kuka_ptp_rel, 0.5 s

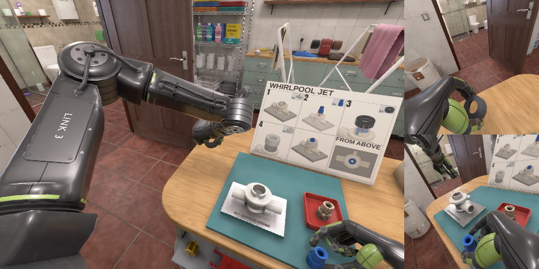R joints 61 62 -71 114 -63 42 -168, 382 -89 55, -45 61 -64, 81 59 -1, 20, tips 15 21 125, 15 70 126, 7 43 74, -10 40 66, -21 39 60. L joints 123 34 -126 105 75 -95 162, 533 275 133, 42 5 -91, 2 -100 -5, 42, tips 16 -18 124, 24 -75 126, 6 -75 126, -10 -43 56, -22 -42 51. Torso joints 350. Base. Camera 98 46 488, 71 43 -56, 52 -85 0

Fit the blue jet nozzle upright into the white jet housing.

R: PTP_REL {A1 -0.05, A2 0.05, A3 0.00, A4 0.11, A5 -0.06, A6 -0.06, A7 0.04}
R: GRIP(0.0)
R: SET_thumb({thumb_x 0.1, thumb_y 5.3, thumb_z -0.9})
R: SET_index({index_x 0.1, index_y -7.9, index_z -0.7})
L: GRIP(27.8)
L: SET_thumb({thumb_x -1.6, thumb_y -0.1, thumb_z 0.0})
